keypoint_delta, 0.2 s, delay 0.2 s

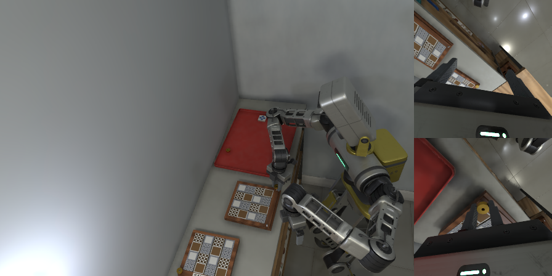R 114 1413 1007, -10 99 -9, 64 0 -77, 25. L 127 1168 645, 0 100 0, 19 0 -98, 110. Base. Camera 1466, -12 71 70, 99 16 0

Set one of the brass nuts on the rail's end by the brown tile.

R500511500506499492494499508 L500500500 B500500500
